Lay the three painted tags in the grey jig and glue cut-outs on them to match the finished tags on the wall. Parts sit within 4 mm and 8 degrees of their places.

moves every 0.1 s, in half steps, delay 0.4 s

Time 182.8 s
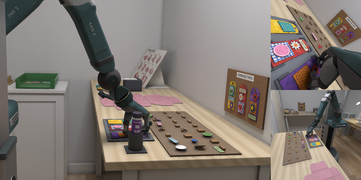C510 R502581508502600496588500547018t517524606i517570608m506543574e437451475

R499428470502508501500
R496418449502514501500
R496418432502518501500
R497424422501520503500
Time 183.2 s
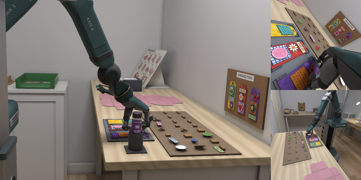C510 R502575507502600497589500546024t516520607i516575608m506543574e434449473

R498440414501522503500
R497458411502524501500
R499478423502522501500
R500494442501516503500
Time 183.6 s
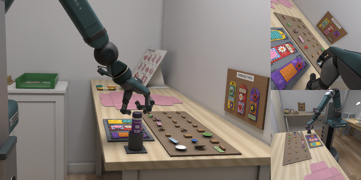C510 R501558496502600498593499536027t516518606i516576608m506543574e421440465

R502500467499508502500
hold
hold
hold
